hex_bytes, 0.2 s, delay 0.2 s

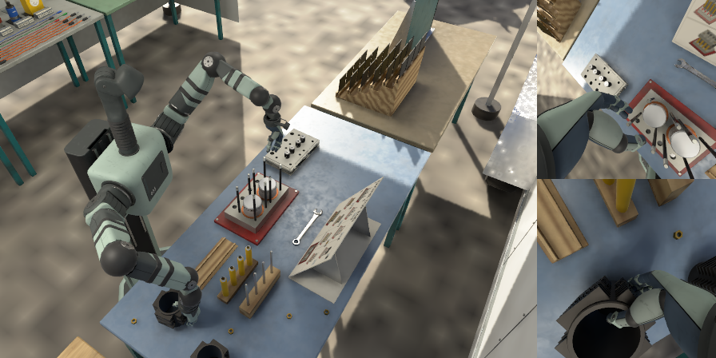R -320 1369 654, -72 62 30, 58 78 -22, 57, tips 13 14 106, 18 85 105, 3 83 105, -11 85 102. L -3 1147 1210, -31 82 -48, -45 -57 -68, 40, tips 12 -13 104, 20 -65 105, 6 -66 106, -8 -34 55. Base. Camera 1428, -1 74 68, 100 1 0

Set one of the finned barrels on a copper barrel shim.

7FC7897A68008008006DA800800800800800800800800800800800800806805803800800800810800800800800800800800800800800800800800800800
